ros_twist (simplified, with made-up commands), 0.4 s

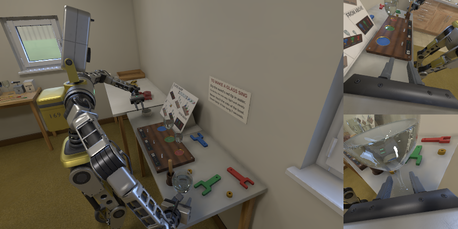R 378 -487 51, 65 65 -39, 71 -71 0, 45. L 401 345 131, 1 -87 -50, -100 -1 0, 35. Base. Camera 154 -980 746, 32 83 -46, 92 -38 -5

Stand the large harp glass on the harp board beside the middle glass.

right_twist: {linear: {x: 0.001, y: -0.001, z: 0.000}, angular: {x: 0.00, y: 0.00, z: 0.00}}
right_gripper: {position: 0.000}
left_twist: {linear: {x: 0.000, y: 0.000, z: 0.000}, angular: {x: 0.00, y: 0.00, z: 0.00}}
left_gripper: {position: 0.035}
cmd_vel: {linear: {x: 0.000, y: 0.000}, angular: {z: 0.000}}
